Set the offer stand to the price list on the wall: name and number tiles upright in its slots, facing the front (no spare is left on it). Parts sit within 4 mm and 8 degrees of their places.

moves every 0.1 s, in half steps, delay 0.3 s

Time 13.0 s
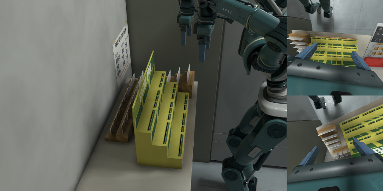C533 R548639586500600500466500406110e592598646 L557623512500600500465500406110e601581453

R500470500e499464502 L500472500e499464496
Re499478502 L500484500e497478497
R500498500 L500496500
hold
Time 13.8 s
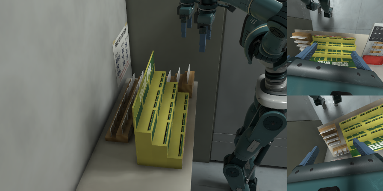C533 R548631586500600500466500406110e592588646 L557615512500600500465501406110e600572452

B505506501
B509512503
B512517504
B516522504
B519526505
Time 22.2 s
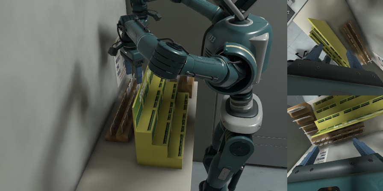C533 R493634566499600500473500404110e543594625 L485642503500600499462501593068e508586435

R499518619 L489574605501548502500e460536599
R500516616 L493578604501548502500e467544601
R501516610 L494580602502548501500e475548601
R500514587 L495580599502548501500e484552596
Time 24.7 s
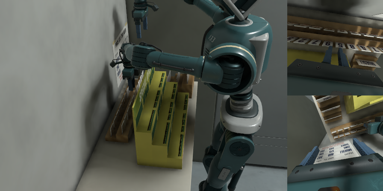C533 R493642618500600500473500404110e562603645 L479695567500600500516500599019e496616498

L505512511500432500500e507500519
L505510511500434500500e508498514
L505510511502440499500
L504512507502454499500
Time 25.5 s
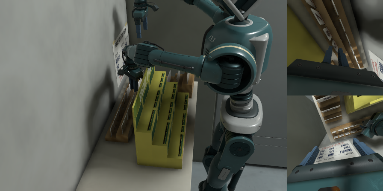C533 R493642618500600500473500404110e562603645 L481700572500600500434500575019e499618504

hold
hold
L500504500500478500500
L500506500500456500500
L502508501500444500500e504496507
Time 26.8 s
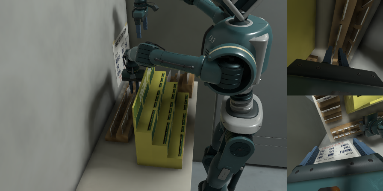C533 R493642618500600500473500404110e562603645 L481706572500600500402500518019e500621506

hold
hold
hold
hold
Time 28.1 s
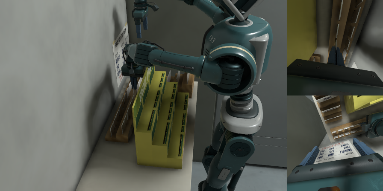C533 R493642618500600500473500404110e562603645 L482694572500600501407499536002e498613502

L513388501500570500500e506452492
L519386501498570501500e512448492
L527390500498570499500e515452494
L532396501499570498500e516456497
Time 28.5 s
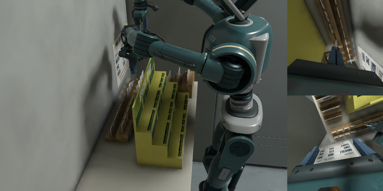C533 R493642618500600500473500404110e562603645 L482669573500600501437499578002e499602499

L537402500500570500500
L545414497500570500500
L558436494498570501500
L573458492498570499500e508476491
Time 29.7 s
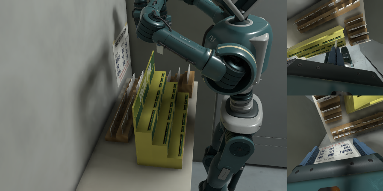C533 R493641618500600500473500404110e562603645 L519643568499600495581504559002e503592498

L532600503495566497500
L524586505494558495500
L514566504497540497500
L507548502499522498500e503520512
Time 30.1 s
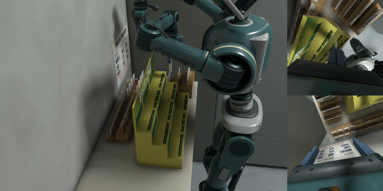C533 R493642618500600500473500404110e562603645 L529667568498600491600503509002e501605505

L502528499499510498500e502510506
L500510500500504500500
hold
L500502500
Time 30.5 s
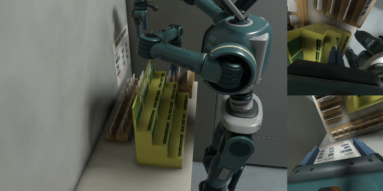C533 R493642618500600500473500404110e562603645 L532680569498599490598500483002e502612508

hold
hold
hold
L500502500
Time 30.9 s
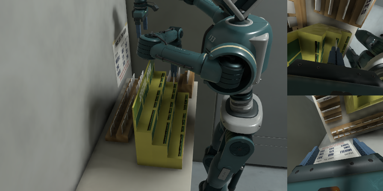C533 R493642618500600500473500404110e562603645 L532681569498599490598500482002e502612508

L502506499
L502510499498500499500
L502512499
L502512499498502501500
L501508502
L499506504
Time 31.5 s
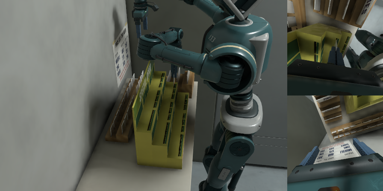C533 R493642618500600500473500404110e562603645 L533683569498599489598500482002e502613509

L501506502502500499500
L499508498506500498500
L499508496510500497500
L499508496510500497500
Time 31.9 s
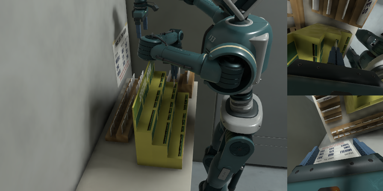C533 R493642618500600500473500404110e562603645 L533685569498599488598500481002e502614509

L501508496510500499500
L500508494510500499500
L499510496
L499510498
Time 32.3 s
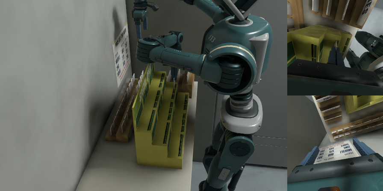C533 R493642618500600500473500404110e562603645 L533686569499600495598500481002e500615505

L500512500
hold
L500500500
hold
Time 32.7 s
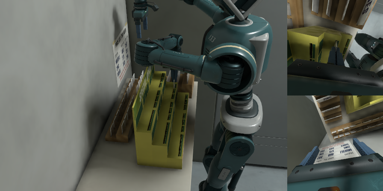C533 R493642618500600500473500404110e562603645 L533688568500600499598500481002e499617504

hold
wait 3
L500500500500500500518
hold
hold
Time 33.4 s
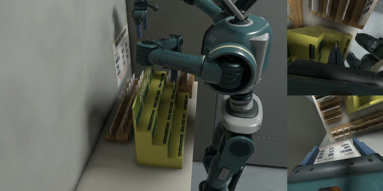C533 R493642618500600500473500404110e562603645 L533689568500600499598500481002e499617504

hold
hold
L500482500500498500500
L498458501500496500500
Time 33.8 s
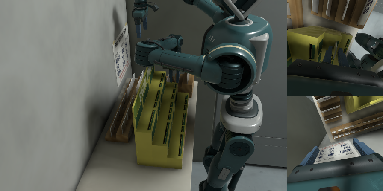C533 R493642618500600500473500404110e562603645 L533689568500600499598500481020e499617504

L491438496502476499500
L481424491502450499500
L470416490500436500500e496450472
L463414488500430500500e500444471
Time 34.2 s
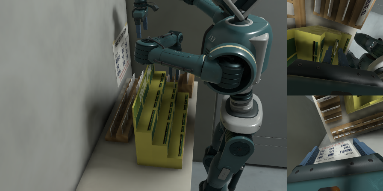C533 R493642618500600500473500404110e562603645 L532681568500600499599500489020e498613502

L458414485500428500500
L454416484500428500500
L447420484500426500500
L443428483500428500500e505456467
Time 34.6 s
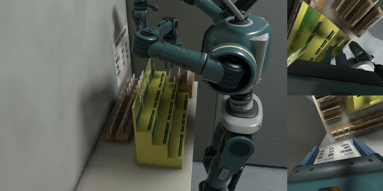C533 R493642618500600500473500404110e562604645 L524662565500600500592500540020e498602495

L431444485500428500500e504464470
L414462483500428500500e500480473
L406492484500428500500e497494476
L406522484500428500500
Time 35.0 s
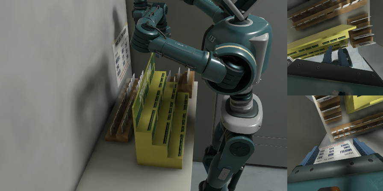C533 R493641618500600500473500404110e562603645 L511646562500600500556500583020e498593487

L413550481500428500500
L427576479500428500500
L440592478499428502500e487534489
L450600477499428502500e488534489
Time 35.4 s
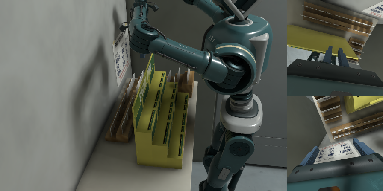C533 R493642618500600500473500404110e562603645 L491650558501600500504500600020e497595483

L460600476501428502500e487540491
L471596477501428502500e489540491
L481590478501430502500e491536492
L490588480500428500500e494532493
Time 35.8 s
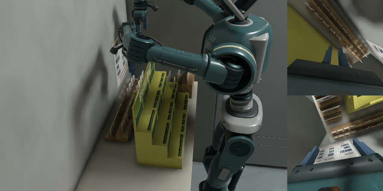C533 R493642618500600500473500404110e562603645 L479671553500600500450500587020e494604480

L494582481500428500500
L497576482501432502500
L501564487501446502500
L500550494500466500500
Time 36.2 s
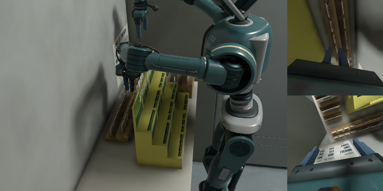C533 R493642618500600500473500404110e562603645 L476690549500600500412501548020e492611479

L499530498500482500500
L500516500500492500500
hold
L502502499500498500500
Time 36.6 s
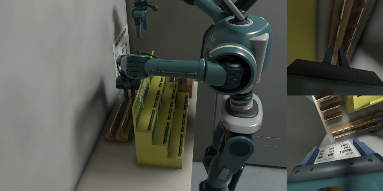C533 R493642618500600500473500404110e562603645 L476702547500600500402500520020e492617479

hold
hold
L498510501502502499500
L498520501
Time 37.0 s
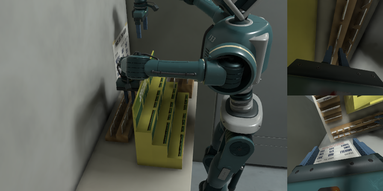C533 R493642618500600500473500404110e562603645 L477703547500600500402500518020e492618480

L500520500e501504504
L500514500
L500508500
L500506500500500500480
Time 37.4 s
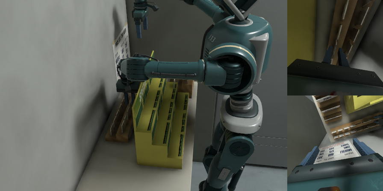C533 R493642618500600500473500404110e562603645 L476706547500600501402500519020e492619480

hold
hold
hold
hold
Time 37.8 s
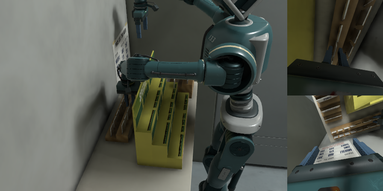C533 R493642618500600500473500404110e562603645 L476707547500600500402500519010e492620480

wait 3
L500496500
L500482500
L500462500500502500500
L502436499500518500500
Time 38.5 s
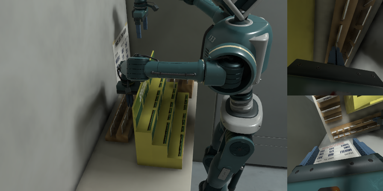C533 R493642618500600500473500404110e562603645 L476707547500600501402500519002e492620480

L501414498500536500500
L496392495500550500500e504446478
L497376490499560498500e509434474
L504368486499564498500
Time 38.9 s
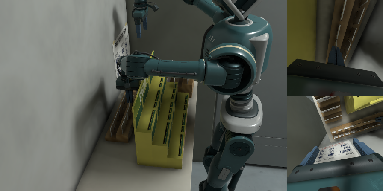C533 R493642618500600500473500404110e562603645 L476696547500600501404500529002e492613477

L512368484498562501500
L521370479498562501500
L529374477500562500500e518446470
L541380476500566500500e521446471
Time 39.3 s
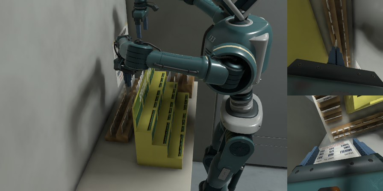C533 R493642618500600500473500404110e562603645 L477669544500600501427500568002e494600471

L552388472498568499500e521456471
L566418470498570499500e516472468
L580452468499572498500e511484466
L588488466498572499500e506498465
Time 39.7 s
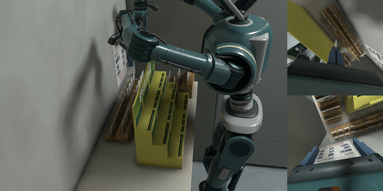C533 R493642618500600500473500404110e562603645 L485641539500600501468499595002e498589464

L590520466498572499500e500510471
L585552469496572499500e491524477
L575578470496570499500e486536487
L566598470495570497500e481548493
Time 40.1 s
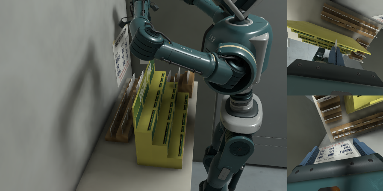C533 R493642618500600500473500404110e562603645 L502633531499600499522501597002e500587456

L562606470494572495500e482550501
L558610471494572495500
L557612473495570497500
L555612474495572497500
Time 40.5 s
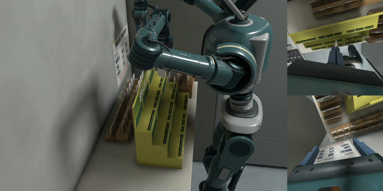C533 R493642618500600500473500404110e562603645 L518651524499600496570504571002e496597455

L551610475494572495500
L543604477494566495500e489560532
L536594479494560495500e492554529
L525574485497544497500e496544522
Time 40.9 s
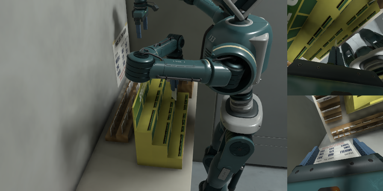C533 R493642618500600500473500404110e562603645 L530676518498600492597503523002e492611460

L512552492499524498500
L503530497499510498500
L500512500
L500502500500500500500
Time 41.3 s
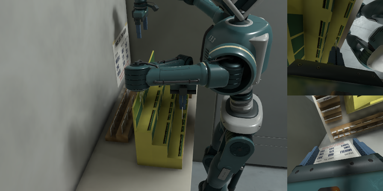C533 R493641618500600500473500404110e562603645 L537694514498599490599500484002e491621465

hold
hold
hold
L500502500
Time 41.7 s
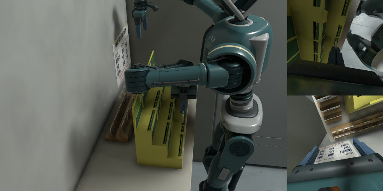C533 R493642618500600500473500404110e562603645 L538697514498599490598500482002e491622465

L500508500
L498512501498502501500
L498512501
L501508502
L501506504
L501506502504500499500
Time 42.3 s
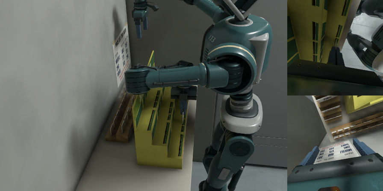C533 R493642618500600500473500404110e562603645 L537699514498599489598500481002e491623466

L499508498506500500500
L499508496508500500500
L499508496510500497500
L500508494512500497500
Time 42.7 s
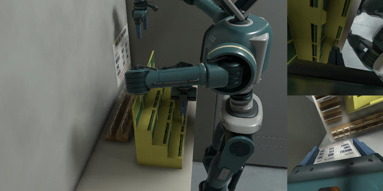C533 R493642618500600500473500404110e562603645 L537701515498600490598500481002e491625465

L500508494510500499500
L499510496
L499512498
L499512498
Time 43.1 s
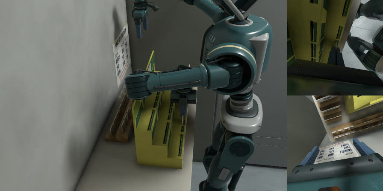C533 R493642618500600500473500404110e562603645 L537702514500600499598500481002e492626458

L500500500500500500500
hold
hold
hold
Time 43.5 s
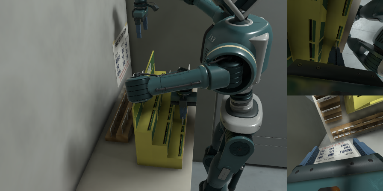C533 R493642618500600500473500404110e562603645 L537704514499600500598501481002e492627458

hold
hold
L499500498500500500518
hold
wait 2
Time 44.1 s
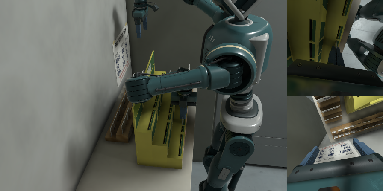C533 R493642618500600500473500404110e562603645 L537704514500600500598500481002e492627458

hold
L498484501
L498460501499498498500
L487436504499480498500
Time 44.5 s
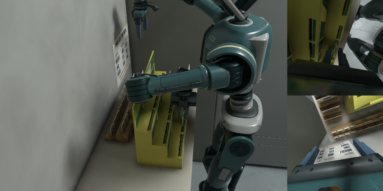C533 R493642618500600500473500404110e562603645 L537704513500600500598500481020e492627458

L469418509500454500500
L455406511500436500500
L445398510500428500500
L438396508500426500500
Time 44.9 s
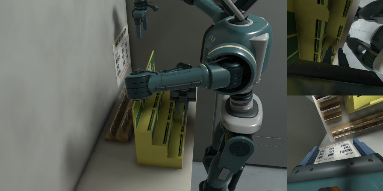C533 R493642618500600500473500404110e562603645 L535693514500600500600500492020e492618454

L434394509500426500500
L432394509500426500500e520446475
L429396508500426500500e521446486
L421408508500426500500e518454491
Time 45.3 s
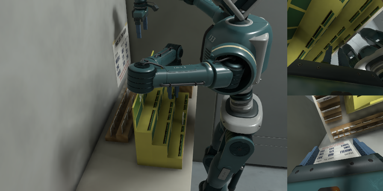C533 R493642618500600500473500404110e562603645 L523671516500600500590500544020e496606445

L413420510500426500500e513464501
L401450512500428500500e503480512
L385490514500428500500e493496521
L393534512498428501500e486512525
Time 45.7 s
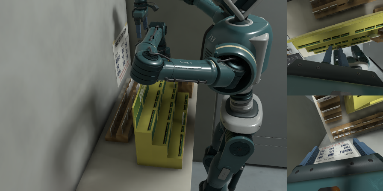C533 R493642618500600500473500404110e562603645 L506649518500600500552500585020e500596443

L415568510498428501500e484524523
L435592506499428502500e484534517
L449604504501428502500e484540515
L461606503501428502500e485540515
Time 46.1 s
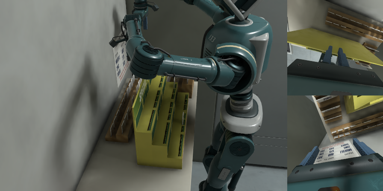C533 R493642618500600500473500404110e562603645 L484649521501600500499500600020e498598448

L471608500501428502500e487542512
L481602499501428502500e489542512
L489594499501428502500e491538511
L495586497501430502500e493536510
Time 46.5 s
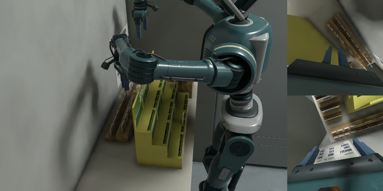C533 R493642618500600500473500404110e562603645 L473671522501600500446500584020e495606451

L499582496500432500500e493534512
L501570496500444500500
L501552498501462502500
L502534499501480502500
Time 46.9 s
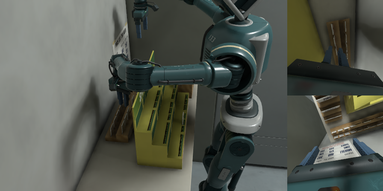C533 R493642618500600500473500404110e562603645 L471691522500600500410500544020e493615454

L501516502500492500500
L500506500500496500500
hold
hold
